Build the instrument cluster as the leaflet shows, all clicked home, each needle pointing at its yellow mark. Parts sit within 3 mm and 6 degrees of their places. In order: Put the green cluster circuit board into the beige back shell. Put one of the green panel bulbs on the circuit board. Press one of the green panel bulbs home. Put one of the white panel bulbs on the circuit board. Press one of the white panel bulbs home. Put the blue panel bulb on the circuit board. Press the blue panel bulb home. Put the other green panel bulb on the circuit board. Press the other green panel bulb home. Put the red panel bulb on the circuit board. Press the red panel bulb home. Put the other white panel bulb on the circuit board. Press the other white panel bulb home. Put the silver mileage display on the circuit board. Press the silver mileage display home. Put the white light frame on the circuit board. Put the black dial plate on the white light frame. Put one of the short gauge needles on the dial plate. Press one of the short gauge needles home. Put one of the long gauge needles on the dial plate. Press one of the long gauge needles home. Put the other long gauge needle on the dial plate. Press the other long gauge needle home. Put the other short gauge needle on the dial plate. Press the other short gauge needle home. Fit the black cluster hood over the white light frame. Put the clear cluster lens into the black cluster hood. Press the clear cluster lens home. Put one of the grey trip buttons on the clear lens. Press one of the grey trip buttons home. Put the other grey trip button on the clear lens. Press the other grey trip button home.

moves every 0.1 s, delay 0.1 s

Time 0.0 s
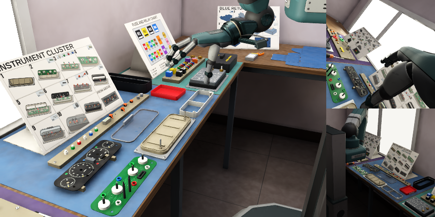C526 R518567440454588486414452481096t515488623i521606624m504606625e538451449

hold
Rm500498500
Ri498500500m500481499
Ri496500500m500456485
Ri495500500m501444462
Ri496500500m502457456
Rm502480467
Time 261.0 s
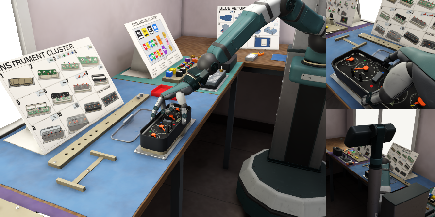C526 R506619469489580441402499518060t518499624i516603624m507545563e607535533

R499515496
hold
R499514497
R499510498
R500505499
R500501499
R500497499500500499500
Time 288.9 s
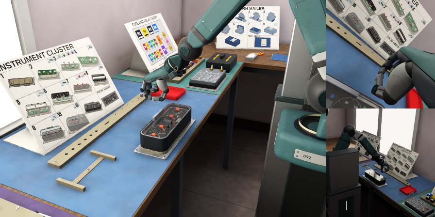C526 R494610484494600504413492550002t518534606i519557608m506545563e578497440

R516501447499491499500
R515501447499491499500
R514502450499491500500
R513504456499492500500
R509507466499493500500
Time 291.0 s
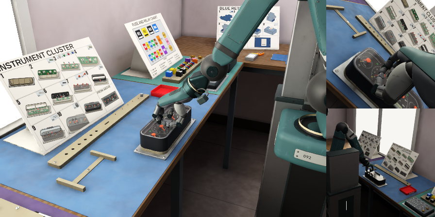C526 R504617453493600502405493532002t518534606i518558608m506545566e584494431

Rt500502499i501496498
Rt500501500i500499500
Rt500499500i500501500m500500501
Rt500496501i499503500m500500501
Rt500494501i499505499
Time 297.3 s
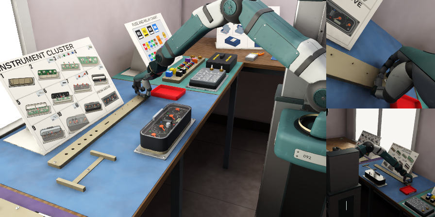C526 R478630545495600505429493570003t518533607i518559608m506544574e555530474

Rt500499499i500499499
Rt500502497i500497497m500500497
Rt501505497i501495497
Rm500500497
R500495500t500504499i501495498m500500497
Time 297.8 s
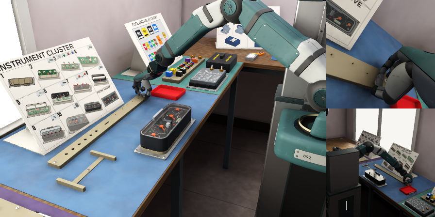C526 R478630545495600505429493570002t518534605i519557607m506544572e555530474

R500485500t500504499m500500497
R501473497i501494498m500500497
R503462492t500504498m500500497
R506460482500499500500
R511468468500497500500m500500497
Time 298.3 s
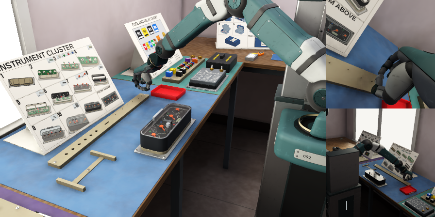C526 R479618543495600505429493570002t518534606i519557608m506544567e560521469

R515480456500496500500
R516490451500495499500m500500497
R516497449499495499500
R516500448499495499500
R517500447499495500500m500501499
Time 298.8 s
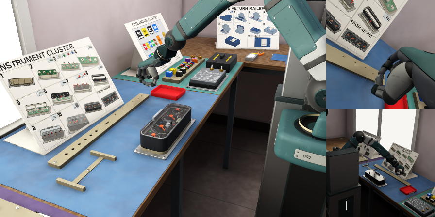C526 R487610520495600505424493564002t518534606i519557608m506544564e569506455

R517500447499494500500
R516501447499494499500
R516501447499493499500
R516500448500493500500
R516500447500492500500
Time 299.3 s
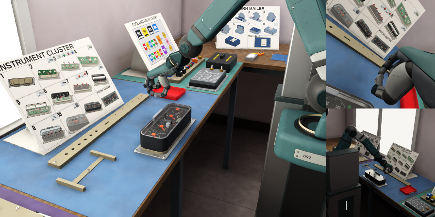C526 R496610493494600504417493555002t518534606i519557608m506545563e579497442

R516501447499492499500
R515501447499491499500
R514502450499491500500
R513505455499492500500
R509508465499493499500
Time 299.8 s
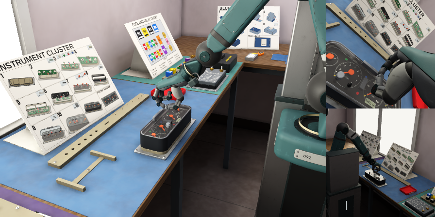C526 R505611467493600504410492542002t518534606i519557608m506545563e589493432

R505510477
R502509488499498500500
R500505495
hold
hold
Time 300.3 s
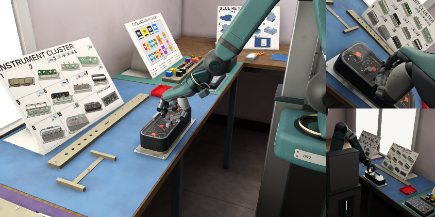C526 R507614459493600502408493537002t518534606i519557608m506545563e588493431

hold
R499503499
R499505499500499500500
R500505500
R500504500
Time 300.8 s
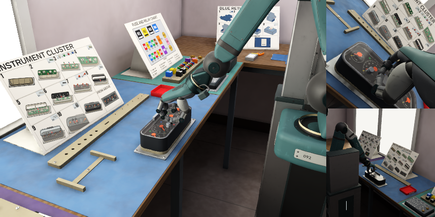C526 R507616459493600503407493537002t518534606i519557608m506545563e586494432

hold
R501503499
hold
hold
R501500500500500500500t501503499i501495497
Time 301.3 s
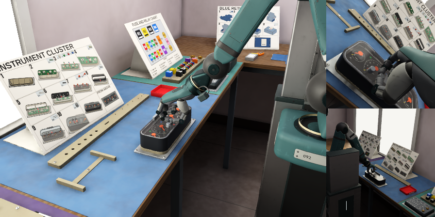C526 R507616459494600503407493537002t518535606i519557608m506545563e586494432

Rt500501500i500498499
Rt500499500i500501500
Rt500496501i500503500
R500500500t500494501i500505500
Rt500494500i499507499m500499505
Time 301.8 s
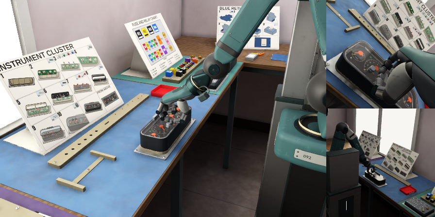C526 R507617459494600503407493537007t518531606i519560608m506545563e586494432

Rt500498500i499505500m500498507
Ri499502500m500499509
R500499500
R500492500m500501504
R498486501500500501500m500500503
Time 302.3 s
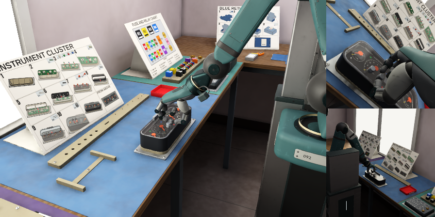C526 R507615459493600503407493537010t518529606i518565608m506543572e587494431

R492487503501500504500m500500502
R487493506502500506500
R489502505502500504500
R496509502501500502500
R500512500
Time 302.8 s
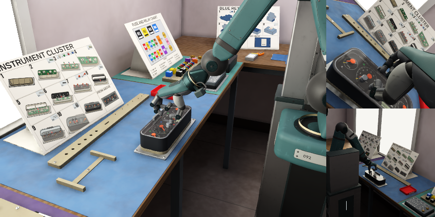C526 R503613461487599505408486537010t518529606i518565608m506543574e585494432

R500511500
R500509500
hold
hold
R499502500t500497505
R499497500
